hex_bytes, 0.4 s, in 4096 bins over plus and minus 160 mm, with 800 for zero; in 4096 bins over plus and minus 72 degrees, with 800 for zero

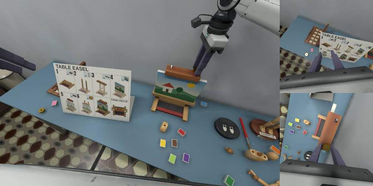R 271 326 412, 0 100 0, 15 0 99, 41. L -416 246 315, 5 88 48, 98 -14 17, 40. Base. Camera 607, 0 78 63, 100 0 0

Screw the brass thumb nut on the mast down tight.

8038017FB7F98005F1ADA800800800800800800B00800800800
